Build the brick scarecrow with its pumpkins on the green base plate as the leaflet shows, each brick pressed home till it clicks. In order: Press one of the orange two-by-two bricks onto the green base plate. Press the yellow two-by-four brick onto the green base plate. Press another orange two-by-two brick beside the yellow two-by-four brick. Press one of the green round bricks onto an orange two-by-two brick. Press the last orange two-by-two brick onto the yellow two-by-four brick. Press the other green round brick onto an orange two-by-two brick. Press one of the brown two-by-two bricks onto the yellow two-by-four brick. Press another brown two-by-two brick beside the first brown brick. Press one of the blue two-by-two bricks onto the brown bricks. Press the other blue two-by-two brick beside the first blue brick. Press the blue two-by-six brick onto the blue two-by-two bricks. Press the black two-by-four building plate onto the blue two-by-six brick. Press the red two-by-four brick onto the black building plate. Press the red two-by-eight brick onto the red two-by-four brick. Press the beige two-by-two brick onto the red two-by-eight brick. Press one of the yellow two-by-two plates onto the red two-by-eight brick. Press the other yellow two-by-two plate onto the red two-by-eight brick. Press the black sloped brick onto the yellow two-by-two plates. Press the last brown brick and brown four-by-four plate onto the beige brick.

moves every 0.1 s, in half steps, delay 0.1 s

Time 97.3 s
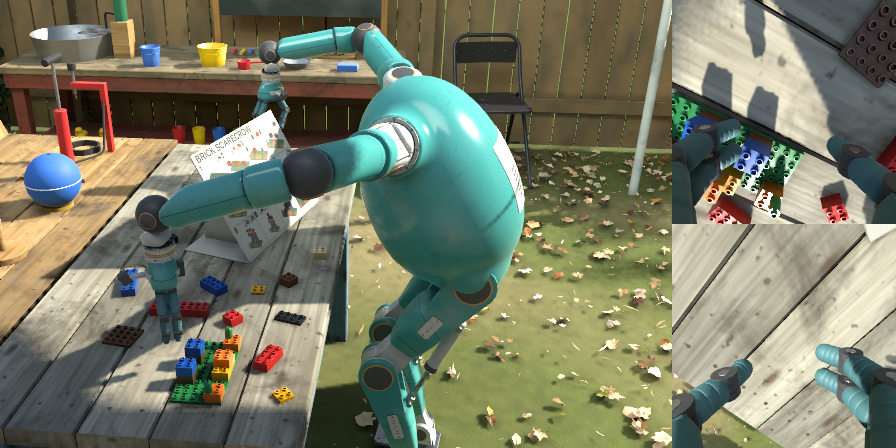C525 R450684821500600500424500435054t500464646i512535647m488535646e524614820 L415700565502600497464503593073t500546645i512455647m488456646e486620558

L466504561500464500500
L466504561500464500500
L466504563500464500500
L466504561500464500500
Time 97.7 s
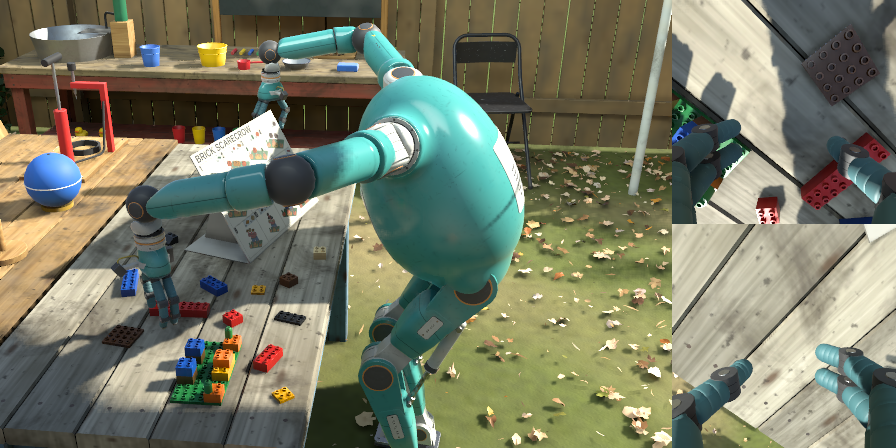C525 R450684821500600500424500435054t500464646i512535647m488535646e524614820 L407701579502600497438504578073t500546645i512455647m488456646e475626563

L466504561500464500500
L466504561500464502500
L466504561500464502500
L466504561500464500500
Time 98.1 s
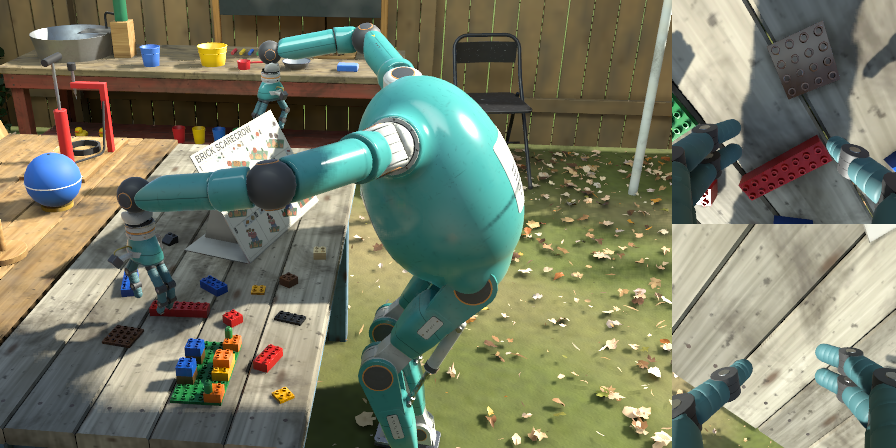C525 R450684821500600500424500435054t500464646i512535647m488535646e524614820 L401701591503600498421504562073t500546645i512455647m488456646e469629568

L466504561500464500500
L466504563500464500500
L468504563500464500500
L468504561500464502500
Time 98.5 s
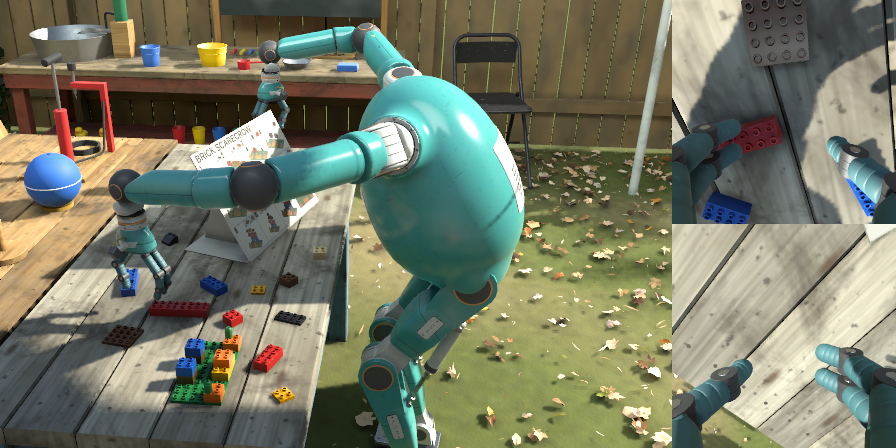C525 R450684821500600500424500435054t500464646i512535647m488535646e524614820 L393702605504600499408504538073t500546645i512455647m488456646e460633577

L466504561500464502500
L466506561500464500500e465506557
L466506561500464500500
L467506559500464502500
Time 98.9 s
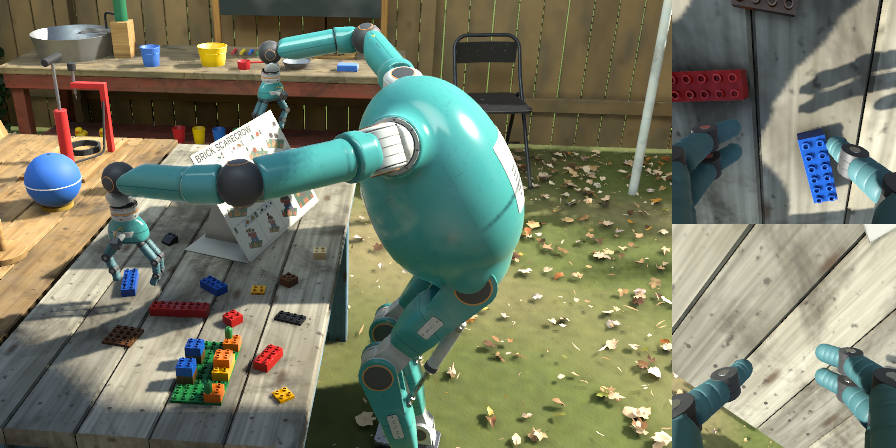C525 R450684821500600500424500435054t500464646i512535647m488535646e524614820 L386703618504600500401504511073t500546645i512455647m488456646e452636588

L472510554500468502500
L475510544500474500500
L484516532500484500500
L490518519500492500500
